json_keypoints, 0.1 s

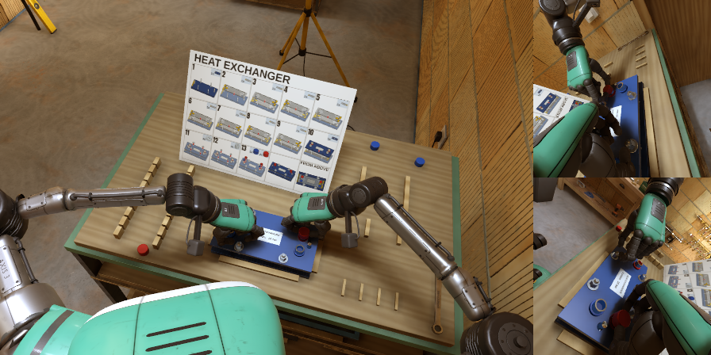R 472 -85 80, 0 -1 -100, -1 100 -1, 10, tips 17 29 107, 18 63 108, 7 45 63, -10 43 56, -22 42 51. L 406 52 90, 0 0 -100, -43 90 0, 10, tips 18 -29 106, 17 -66 108, 6 -44 74, -10 -40 66, -21 -39 59. Base. Camera 14 -89 907, 58 13 -81, 26 -96 4
{"right": {"points": [472.4, -84.7, 199.9, 472.6, -100.3, 80.0, 472.3, -70.2, 79.8], "thumb": [17.4, 28.9, 106.6], "index": [17.6, 63.5, 107.9], "middle": [6.7, 44.6, 63.4], "ring": [-9.9, 42.9, 56.4], "little": [-21.9, 41.8, 51.3]}, "left": {"points": [405.7, 51.8, 210.2, 399.7, 65.5, 90.2, 412.6, 38.1, 90.2], "thumb": [18.0, -29.3, 106.5], "index": [17.4, -65.6, 108.1], "middle": [6.3, -43.6, 74.0], "ring": [-9.7, -40.0, 66.1], "little": [-21.4, -39.3, 59.4]}, "base": [0.0, 0.0, 0.000]}

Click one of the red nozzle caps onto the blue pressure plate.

{"right": {"points": [472.6, -84.7, 189.5, 472.8, -95.3, 69.6, 472.6, -75.3, 69.5], "thumb": [19.4, 48.9, 95.6], "index": [22.6, 41.5, 94.9], "middle": [6.7, 44.6, 63.8], "ring": [-10.0, 43.0, 56.8], "little": [-21.4, 41.3, 51.6]}, "left": {"points": [406.0, 52.0, 210.1, 400.0, 65.5, 90.1, 412.9, 38.4, 90.1], "thumb": [18.1, -28.8, 106.4], "index": [17.2, -65.5, 108.7], "middle": [6.3, -43.9, 73.9], "ring": [-9.7, -40.6, 65.7], "little": [-21.1, -39.1, 59.5]}, "base": [0.1, 0.0, 0.000]}
